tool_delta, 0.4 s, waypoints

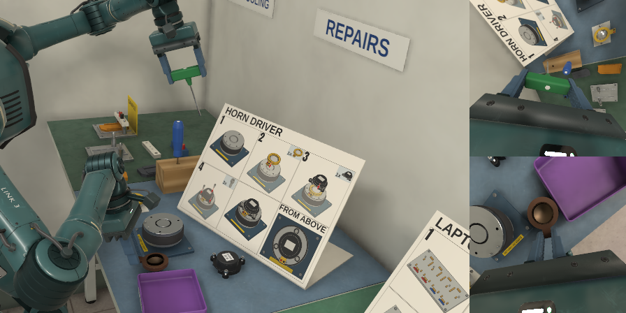R -153 670 905, 30 95 -3, -10 0 -100, 15. L -87 370 1254, 35 94 3, -93 34 14, 75. Base. Camera 707, 4 42 91, 100 -9 0

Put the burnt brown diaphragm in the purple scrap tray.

R531533480504499485485 L500500500500500500490 B500500500
